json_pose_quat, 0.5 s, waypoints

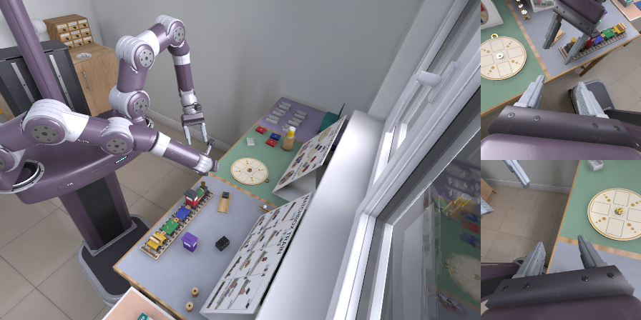R 261 375 100, -39 56 -73, 82 57 0, 65. L 153 407 156, 62 -29 -73, -43 -90 -1, 62. Base. Camera 845 -182 891, -44 59 -68, 74 66 9
{"right": {"position": [0.261, 0.375, 0.100], "rotation": [0.325, -0.429, -0.825, -0.172], "gripper": 0.065}, "left": {"position": [0.153, 0.407, 0.156], "rotation": [0.077, 0.907, -0.207, 0.359], "gripper": 0.062}, "base": [0.000, 0.000, 0.000]}

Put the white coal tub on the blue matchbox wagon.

{"right": {"position": [0.261, 0.378, 0.098], "rotation": [0.325, -0.430, -0.825, -0.170]}, "left": {"position": [0.153, 0.411, 0.154], "rotation": [0.079, 0.906, -0.212, 0.357]}, "base": [0.015, 0.094, 0.058]}
